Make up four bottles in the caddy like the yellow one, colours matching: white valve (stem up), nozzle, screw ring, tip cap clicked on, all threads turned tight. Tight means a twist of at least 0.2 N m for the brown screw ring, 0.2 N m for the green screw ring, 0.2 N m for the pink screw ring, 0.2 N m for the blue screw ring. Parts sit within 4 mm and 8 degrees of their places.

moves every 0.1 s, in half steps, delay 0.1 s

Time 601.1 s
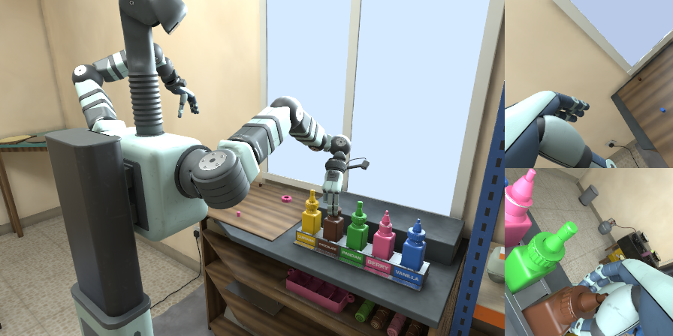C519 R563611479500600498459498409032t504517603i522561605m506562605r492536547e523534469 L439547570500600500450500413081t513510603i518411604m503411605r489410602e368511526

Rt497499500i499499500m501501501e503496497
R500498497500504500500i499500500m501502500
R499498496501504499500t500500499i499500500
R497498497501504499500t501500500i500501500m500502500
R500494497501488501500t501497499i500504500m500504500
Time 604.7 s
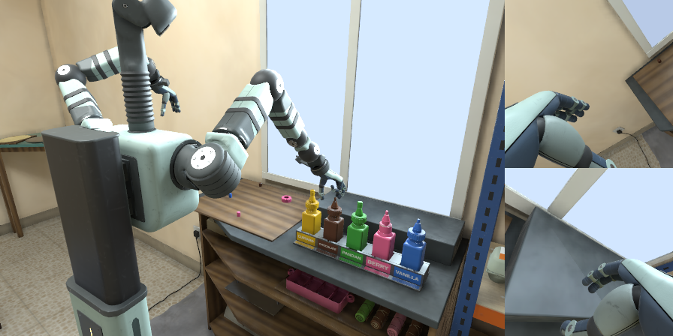C519 R561617530500600500595500531049t512508604i520571605m505571606r492533555e501516490 L409548584500600500462500408081t513510603i518411604m503411605r489410602e340511532

R499496493 B510559561
B509556559
B509552555
B508546548
B507538539
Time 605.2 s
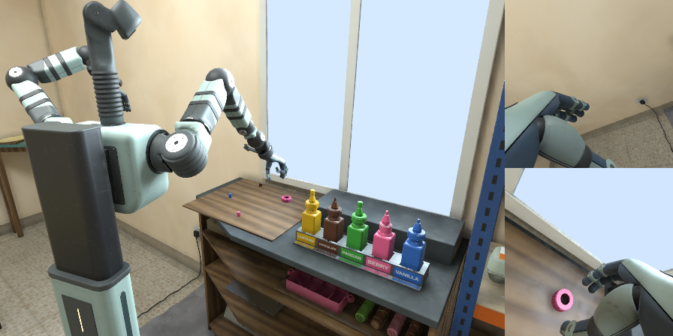C519 R515617578501600500586500551049t512508604i520571605m505571606r492533555e467516525 L355548598500600500483500401081t513510603i518411604m503411605r489410602e300511532

B505527528
B503515515
hold
hold
hold
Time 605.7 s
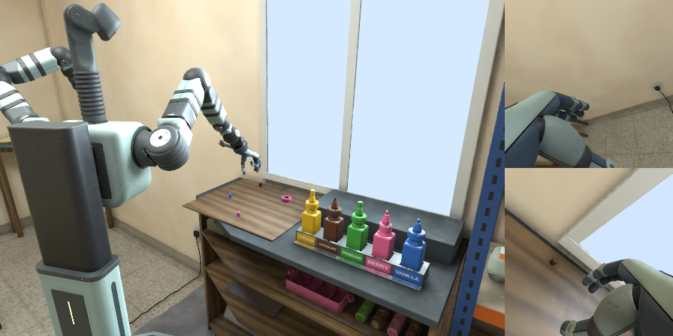C519 R499617591501600500582500557049t512508604i520571605m505571606r492533555e457516533 L337547600500600500490500401081t513510603i518411604m503411605r489410602e291511530

hold
hold
hold
hold
hold
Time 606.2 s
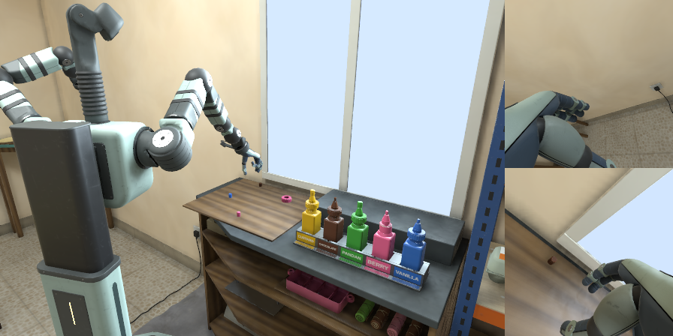C519 R499617591501600500582500557049t512508604i520571605m505571606r492533555e457516533 L337548600500600500490500401081t513510603i518411604m503411605r489410602e290511530

hold
hold
R505510512500494500500t500503500i500497500m500497500
R512522527500488500500t500507500i500493500m500493500
R521534543500486500500t500510500i500491500m500490500
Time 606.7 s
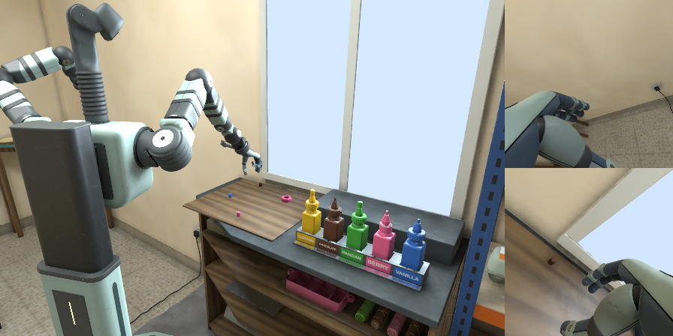C519 R499619593500600500580500559046t512510604i520569605m505569606r492533555e459519534 L338547599500600500490500401081t513510603i518411604m503411605r489410602e290511530

R528544556500486500500t500504500i500495500m500494500
R529548561501486501500t500504500i500495500m500495500
R527548559503486500500t500499500i500499500m500499500
R525542553501486499500t501509498i500495499m500495498
R522536545501486499500t500501500i500498500m500499500
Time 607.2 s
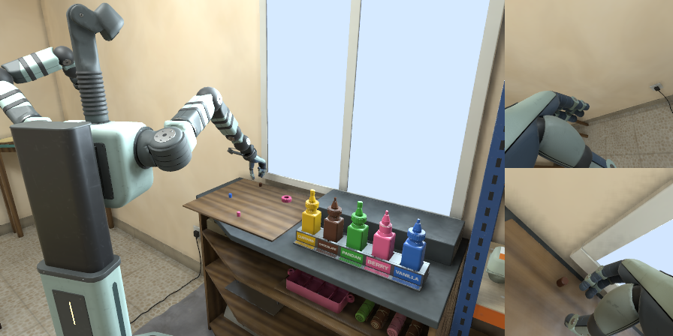C519 R506631608500600500572500569031t512517604i520561605m505560606r492533555e465538541 L338547600500600500490500401081t513510603i518411604m503411605r489410602e290511530

R517526533503486500500t500502500m500498500
R510518523501486501500t501511498i499494499m500495499r500501499
R509506516t500500501i500501500m500505500r500500501
R507504510500496500500t500497501m501511502r500500501
Rm501515503
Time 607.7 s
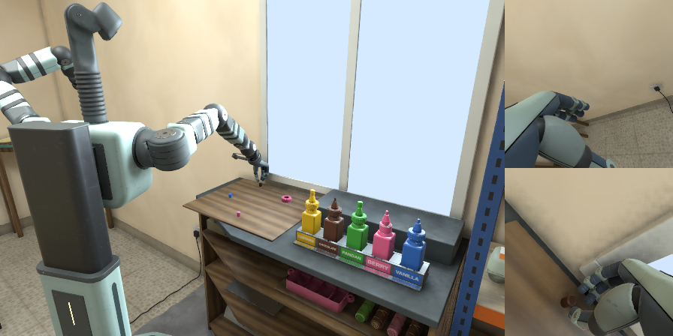C519 R509636614501600501565499576016t513524604i520557605m504548603r492534555e468547542 L337547599500600501490501401081t513510603i518411604m503411605r489410602e291511531

Ri500501500m501516503
R507504510t500504500i500499500m501506503
R506514516498498504500t500508500i500495500m501499502
R508526520m501497501
R508528514t500506500i500495500m501497501
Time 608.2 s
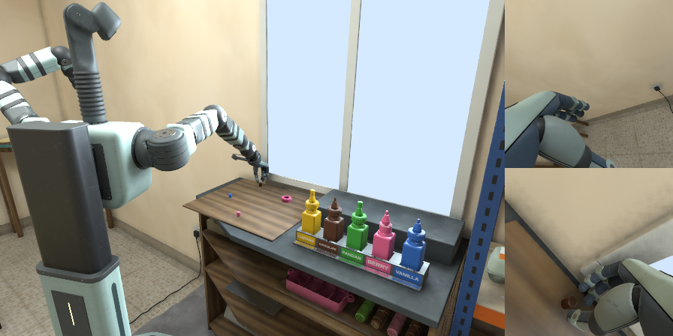C519 R509638616501600501565498576013t513525605i520557605m505544604r492534556e468551542 L337547599500600500490500401081t513510603i518411604m503411605r489410602e291511531

R507520507t500506499i500496500m501501502
Rt500501500i501497501m501504504 L504500502
R504518504i500497501
Rt500501500i500499500m501506504
Rt500507498i499498498m500505503r500500499
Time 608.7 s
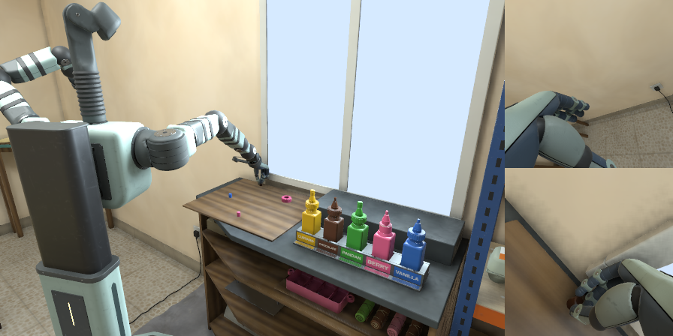C519 R510640617502600503565496576002t513528605i520550606m505536601r492534556e468553543 L337547599500600501490500401081t513510603i518411604m503411605r489410602e291511531

Rr500500497
Rt500508498i499497499m500504503
hold
Rr500500498
R504514499i500497499r500500498
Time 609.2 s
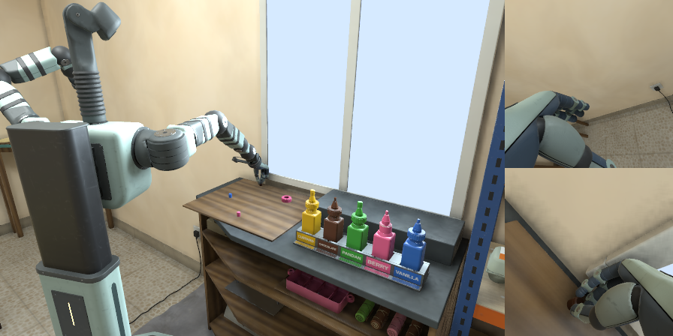C519 R510640617502600504565496576000t513530604i520550605m504536601r492534553e468553543 L337547599500600500490500401081t513510603i518411604m503411605r489410602e291511531

R510506488
R517494471
R525474444r500501499
R527454423
R530438412t500502499
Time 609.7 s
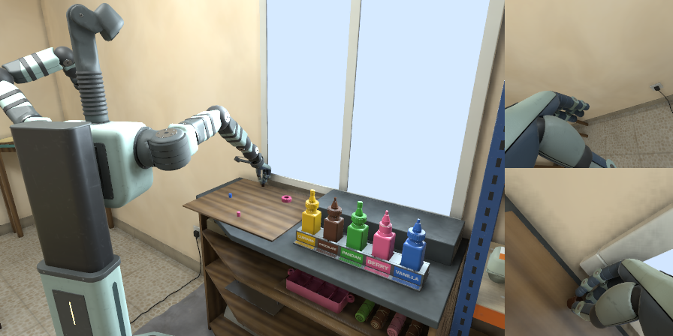C519 R514637610501600501564499577000t514534604i520548605m505539603r492534551e471540540 L338548601499600500490500401081t513510603i518411604m503411605r489410602e291511531

R532434408499502501500t500502499
R533438409t499500501i500500501m501502502r500499505
R535442411t499501501i500498501
R535442411t499502501i500497501
R535440411t499503500i500495500m500501500
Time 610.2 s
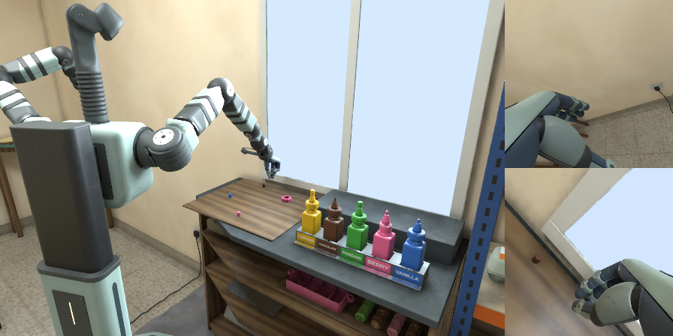C519 R522620586500600500565500576000t514534604i520546605m505541605r492534555e476518526 L338547600500600500490500401081t513510603i518411604m503411605r489410602e290511530

R535438411t499503499i500499499m500499499
R525452430t499505498i500498499m500498499r500500498
R513478467
Rr500500498
Ri499498499r500500498
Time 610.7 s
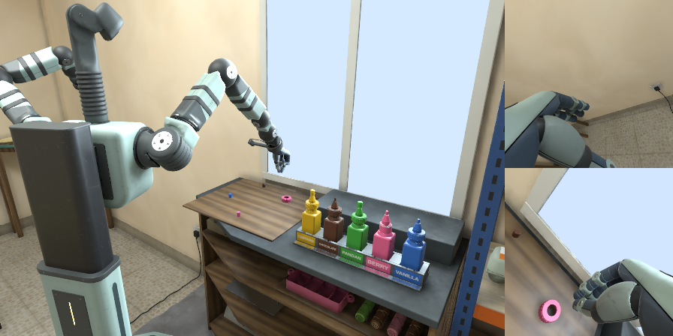C519 R529609570500600500565500576000t514536604i520544605m506541605r492534553e479509516 L338547599500600500490500401081t513510603i518411604m503411605r489410602e291511530

R502498493
R505492476500502500500r500501498
R515488454501504499500
R525484430501504499500
R532482413500504500500
